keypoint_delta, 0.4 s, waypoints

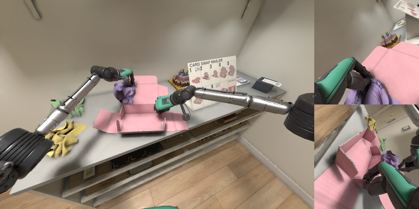R 30 436 436, -3 90 43, -100 -1 -5, 0, tips 13 40 124, 23 51 124, 5 52 124, -10 43 56, -22 42 51. L -149 334 572, 15 93 35, -38 38 -84, 0, tips 14 -40 124, 24 -47 125, 6 -48 126, -10 -43 56, -22 -42 51. Base. Head -6 33. Camera 489, 1 66 75, 100 -1 0

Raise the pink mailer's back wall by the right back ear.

R501510502502501497502501497t506539477i496483491m499483491r500500500l500500500 L501508504500501500500501500t506460477i493518490m497520486r500500500l501501501 E501500
